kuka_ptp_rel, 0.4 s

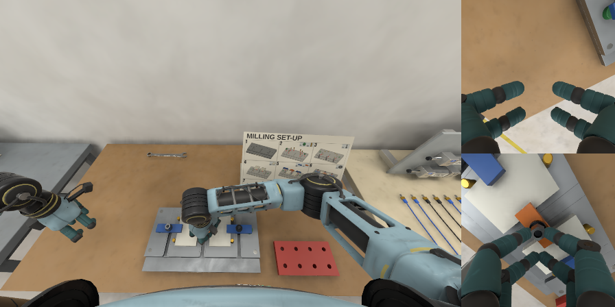R joints 56 3 -93 103 56 -93 138, 272 84 85, 0 0 -100, 78 -62 0, 13, tips 18 -15 131, 19 14 131, -19 7 128, -19 -5 128. L joints 82 115 -100 129 -99 75 -110, 273 450 161, 0 1 -100, -58 -82 -1, 29, tips 19 23 109, 19 -23 109, -19 -23 109, -19 23 109. Torso joints 822. Base. Head 0 50. Camera 129 3 668, 65 0 -76, 0 -100 0

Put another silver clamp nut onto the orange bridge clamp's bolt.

R: GRIP(22.2)
R: SET_thumb({thumb_x 0.0, thumb_y -7.0, thumb_z 0.8})
R: SET_index({index_x 0.0, index_y 7.3, index_z 1.3})
R: SET_middle({middle_x 0.0, middle_y 6.8, middle_z 1.0})
R: SET_ring({ring_x 0.0, ring_y -7.5, ring_z 1.4})
L: GRIP(29.5)
